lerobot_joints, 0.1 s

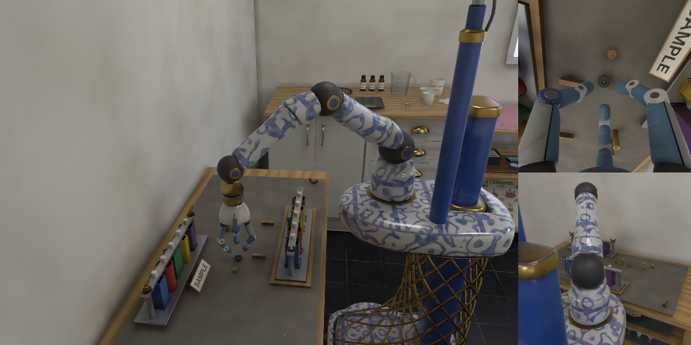R joints -32 48 1 76 -1 57 49, 530 309 950, -1 0 -100, 97 -26 -1, 36, tips 0 -26 147, 22 13 147, -22 13 147. Torso joints 589. Base. Camera 271 1263 1681, 17 -88 -45, -98 -17 -4
{"j1.pos": -32.3, "j2.pos": 47.6, "j3.pos": 1.4, "j4.pos": 76.0, "j5.pos": -0.8, "j6.pos": 56.6, "j7.pos": 48.7, "grip.pos": 25, "thumb_x.pos": 0.0, "thumb_y.pos": -26.2, "thumb_z.pos": 146.9, "index_x.pos": 22.3, "index_y.pos": 12.9, "index_z.pos": 146.9, "middle_x.pos": -22.3, "middle_y.pos": 13.0, "middle_z.pos": 146.7, "t1.pos": 589.5, "forward.pos": 0.0, "left.pos": 0.0, "turn_left.pos": 0.0}

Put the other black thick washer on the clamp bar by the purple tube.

{"j1.pos": -33.1, "j2.pos": 48.7, "j3.pos": 1.0, "j4.pos": 76.7, "j5.pos": -1.0, "j6.pos": 54.6, "j7.pos": 49.4, "grip.pos": 25, "thumb_x.pos": 0.0, "thumb_y.pos": -26.3, "thumb_z.pos": 146.9, "index_x.pos": 22.1, "index_y.pos": 12.7, "index_z.pos": 146.8, "middle_x.pos": -22.1, "middle_y.pos": 12.5, "middle_z.pos": 146.7, "t1.pos": 589.5, "forward.pos": 0.0, "left.pos": 0.0, "turn_left.pos": 0.0}
